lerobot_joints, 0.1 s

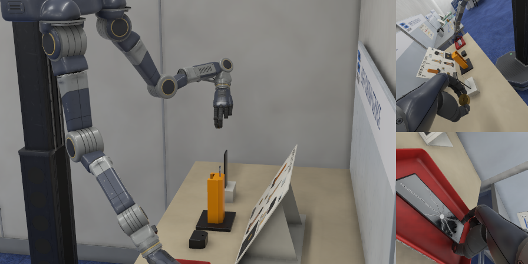R joints 33 15 11 43 31 -21 -76, 443 -467 22, 0 -33 -94, 100 0 0, 33, tips 15 13 125, 15 77 126, 6 46 63, -10 43 56, -22 42 51. L joints 42 41 7 52 26 -115 -122, 422 438 254, 0 0 -100, -14 99 0, 22, tips 15 -28 124, 23 -64 125, 7 -64 125, -10 -43 56, -22 -42 51. Torso joints 803. Base. Camera 773 -1722 871, -19 94 -29, 98 19 -1
{"right_j1.pos": 32.7, "right_j2.pos": 14.7, "right_j3.pos": 10.8, "right_j4.pos": 42.9, "right_j5.pos": 30.9, "right_j6.pos": -20.8, "right_j7.pos": -76.1, "right_grip.pos": 34, "right_thumb_x.pos": 14.8, "right_thumb_y.pos": 13.5, "right_thumb_z.pos": 124.6, "right_index_x.pos": 15.0, "right_index_y.pos": 77.2, "right_index_z.pos": 125.7, "right_middle_x.pos": 6.1, "right_middle_y.pos": 45.5, "right_middle_z.pos": 62.5, "right_ring_x.pos": -10.3, "right_ring_y.pos": 42.7, "right_ring_z.pos": 55.6, "right_little_x.pos": -22.1, "right_little_y.pos": 41.6, "right_little_z.pos": 50.7, "left_j1.pos": 41.9, "left_j2.pos": 41.4, "left_j3.pos": 7.5, "left_j4.pos": 52.2, "left_j5.pos": 26.1, "left_j6.pos": -115.4, "left_j7.pos": -121.7, "left_grip.pos": 22, "left_thumb_x.pos": 14.8, "left_thumb_y.pos": -27.5, "left_thumb_z.pos": 124.4, "left_index_x.pos": 23.5, "left_index_y.pos": -63.9, "left_index_z.pos": 125.1, "left_middle_x.pos": 6.8, "left_middle_y.pos": -64.2, "left_middle_z.pos": 124.7, "left_ring_x.pos": -10.5, "left_ring_y.pos": -42.9, "left_ring_z.pos": 55.9, "left_little_x.pos": -22.1, "left_little_y.pos": -42.2, "left_little_z.pos": 51.1, "t1.pos": 802.7, "forward.pos": 0.0, "left.pos": 0.0, "turn_left.pos": 0.0}

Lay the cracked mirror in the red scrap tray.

{"right_j1.pos": 31.2, "right_j2.pos": 12.8, "right_j3.pos": 11.7, "right_j4.pos": 48.6, "right_j5.pos": 26.2, "right_j6.pos": -23.8, "right_j7.pos": -70.6, "right_grip.pos": 38, "right_thumb_x.pos": 14.8, "right_thumb_y.pos": 10.5, "right_thumb_z.pos": 124.6, "right_index_x.pos": 14.0, "right_index_y.pos": 80.2, "right_index_z.pos": 125.7, "right_middle_x.pos": 6.2, "right_middle_y.pos": 45.6, "right_middle_z.pos": 62.6, "right_ring_x.pos": -10.6, "right_ring_y.pos": 42.2, "right_ring_z.pos": 56.1, "right_little_x.pos": -21.8, "right_little_y.pos": 41.5, "right_little_z.pos": 50.7, "left_j1.pos": 41.9, "left_j2.pos": 41.3, "left_j3.pos": 7.5, "left_j4.pos": 52.2, "left_j5.pos": 26.1, "left_j6.pos": -115.4, "left_j7.pos": -121.7, "left_grip.pos": 7, "left_thumb_x.pos": 16.3, "left_thumb_y.pos": -48.7, "left_thumb_z.pos": 117.4, "left_index_x.pos": 21.6, "left_index_y.pos": -52.7, "left_index_z.pos": 121.4, "left_middle_x.pos": 6.3, "left_middle_y.pos": -54.3, "left_middle_z.pos": 120.8, "left_ring_x.pos": -10.2, "left_ring_y.pos": -42.4, "left_ring_z.pos": 55.9, "left_little_x.pos": -21.5, "left_little_y.pos": -41.3, "left_little_z.pos": 50.7, "t1.pos": 802.8, "forward.pos": 0.1, "left.pos": 0.0, "turn_left.pos": 0.0}
